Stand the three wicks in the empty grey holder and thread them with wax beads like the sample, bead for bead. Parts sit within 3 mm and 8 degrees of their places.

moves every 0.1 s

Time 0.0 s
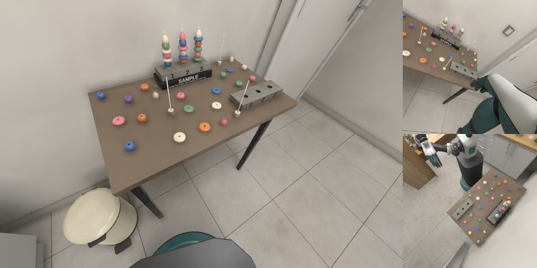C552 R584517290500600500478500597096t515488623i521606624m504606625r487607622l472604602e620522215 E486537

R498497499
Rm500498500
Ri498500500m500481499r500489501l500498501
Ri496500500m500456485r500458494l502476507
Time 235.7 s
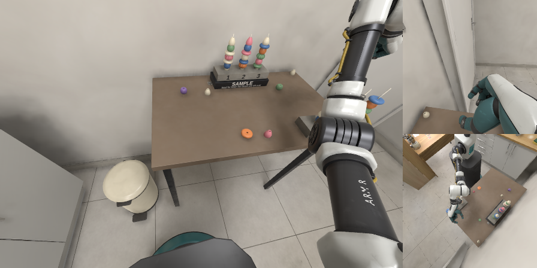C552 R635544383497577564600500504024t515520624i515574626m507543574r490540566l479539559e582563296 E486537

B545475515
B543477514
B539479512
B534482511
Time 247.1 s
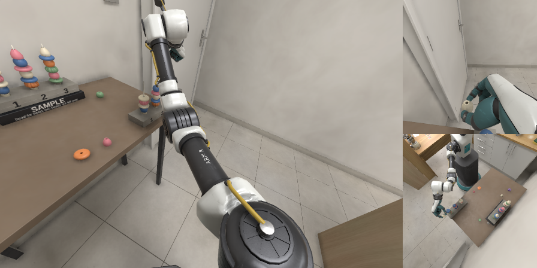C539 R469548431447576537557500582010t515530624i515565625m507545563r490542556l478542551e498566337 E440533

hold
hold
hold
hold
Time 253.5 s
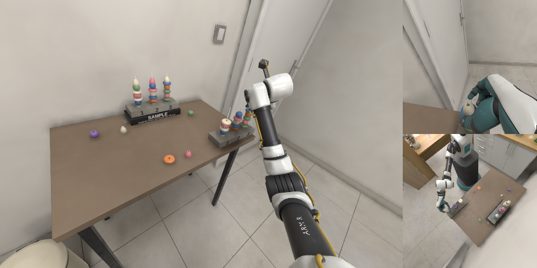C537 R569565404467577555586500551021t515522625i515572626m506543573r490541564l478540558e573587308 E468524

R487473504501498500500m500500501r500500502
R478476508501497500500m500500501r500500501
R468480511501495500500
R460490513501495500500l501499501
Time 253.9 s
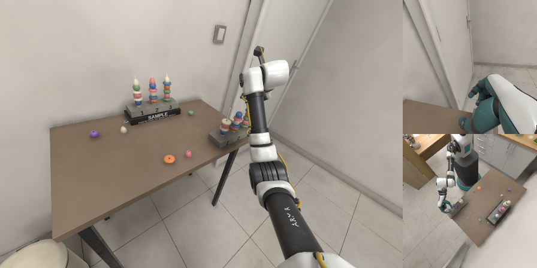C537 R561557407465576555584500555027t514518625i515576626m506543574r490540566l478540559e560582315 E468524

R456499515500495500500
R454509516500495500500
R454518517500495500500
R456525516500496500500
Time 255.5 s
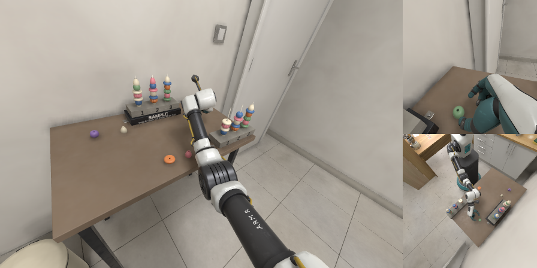C537 R506591429452573549572500570027t515518625i515576626m506543574r490540566l479539560e523586313 E468524

R499498499
hold
R499498498
hold
R499499499
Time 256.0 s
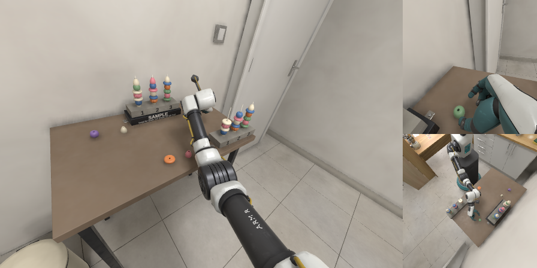C537 R506591429452573549572500570027t515518625i515576626m506543574r490540566l479539560e523586313 E468524

R495504503
R491511508
R488518510
R489520510
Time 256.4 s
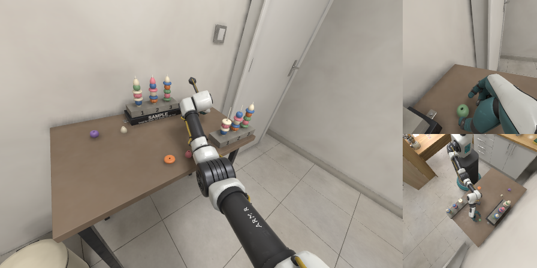C537 R503596432452573549571500570027t515518625i515576626m506543574r490540566l479539560e520583313 E468524

R493517506
R496513502t500502500i500498500
R498508499t501507499i501494499m500500499r500500499l500500499
R499503499t500502500i500499500m500501500r500500501l500501500
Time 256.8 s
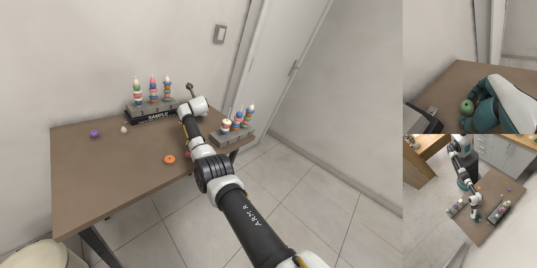C537 R501602434452573549572500570024t515520625i515574625m506543574r490540566l479539560e519580314 E468524

Ri500499500r500500501
R500498498m500500501r500500501
hold
Rr500500499
Rl500499500
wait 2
R501497497
hold
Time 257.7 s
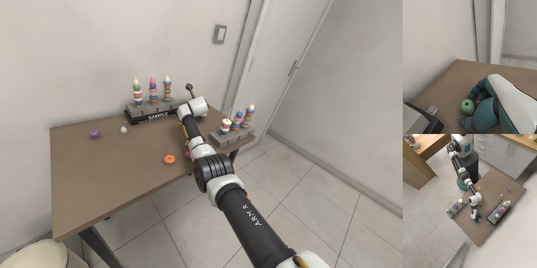C537 R501602434452573549572500570023t515520625i515574626m506543574r490540566l478539560e519580314 E468524

hold
R500498497
hold
hold
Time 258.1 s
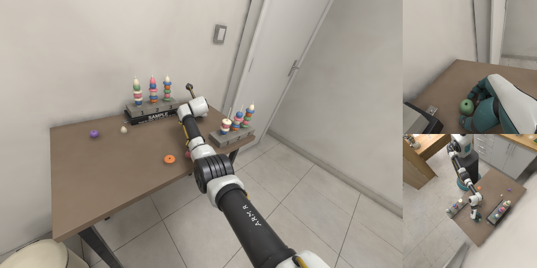C537 R501602434452573549572500570023t515520625i515574626m506543574r490540566l478539560e519580314 E468524

Rt500507500i499495500
hold
Ri500494500
Rt500506500i500494500
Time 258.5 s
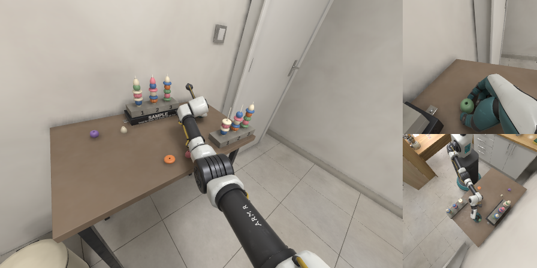C537 R501602434452573549572500570015t515526625i515569626m506543574r490540566l478539560e519581314 E468524

Rt500502499i500497499
Rt501507498i501494498m500500499r500500499l501501499
Rt501511497i502490497m500500497r500500497l501500497
Rt501513497i502488498
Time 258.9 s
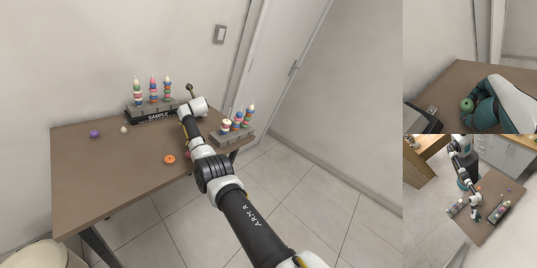C537 R501602434452573549572500570013t515527624i515568625m506543572r490540564l479539558e519581314 E468524

R502492497i501489498m500500497r500500497l501500497
R504483495m500500497r500500497l501500497
R510471491500499500500i501489497m500500497
R516462486m500500497r500500497l500500498
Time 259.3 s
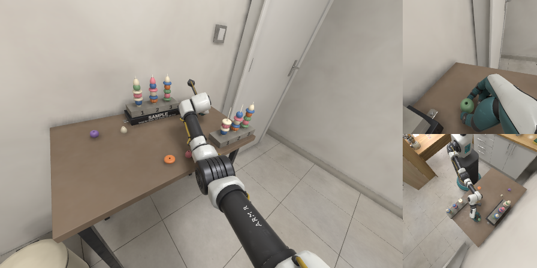C537 R503596432452573549571500570013t515527624i515568625m506543569r490540561l479539555e520582314 E468524

R523456481501498501500
R526455477m500500497r500501497l500501498
R527456474501498501500
R527456471501497501500t502512497m500500497l500501498
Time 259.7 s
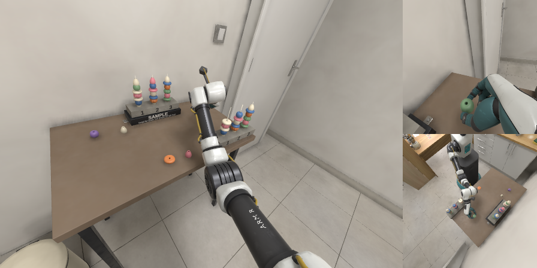C537 R513579424450572549570500572013t515527624i515568625m506543566r490541558l479540553e527587313 E468524

R528458469501497502500
R528459467502497502500m500501498r499501499l500501499
R528461464502497503500
R528464461502497503500
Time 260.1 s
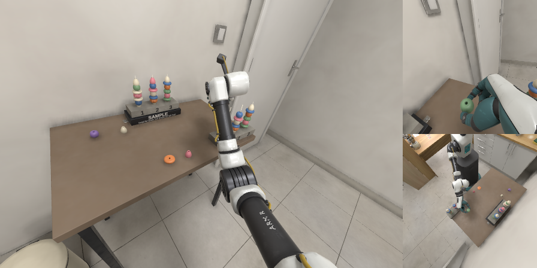C537 R523565412446569549567500574013t515527624i515568625m506544563r490541557l478541551e539590313 E468524

R529467460502497503500m500501499r500501499l500501499
R530470458
R532475458
R533482460500501500500
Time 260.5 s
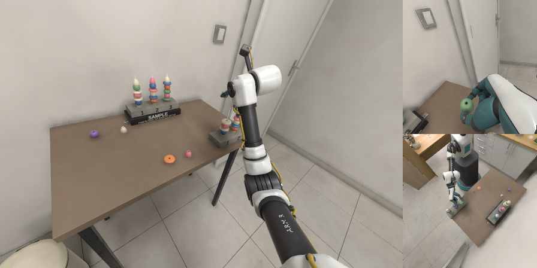C537 R535553395444567549565500576014t515527624i515568625m506545563r490542556l478542551e558590311 E468524

R531489463498502499500
R528496465497503497500
R521501469496504496500
R513504475496503496500
